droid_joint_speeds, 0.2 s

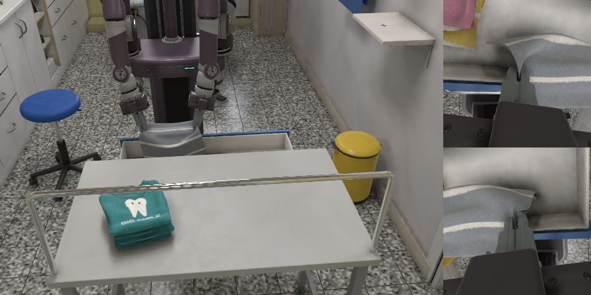R joints -3 -3 74 97 93 14 -86, 350 -119 849, 20 25 -95, -1 -97 -26, 5. L joints -12 8 61 104 121 14 -107, 349 82 848, 20 -25 -95, 0 -97 26, 3. Torso joints 718. Base. Camera 1736 67 1696, -82 7 -57, 9 100 -1

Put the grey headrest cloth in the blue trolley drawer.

[0.01, 0.20, 0.07, -0.29, 0.00, 0.01, -0.01, 1.00, 0.05, 0.25, -0.06, -0.19, -0.08, 0.00, 0.04, 1.00, 0.000, 0.000, 0.000, 0.00]
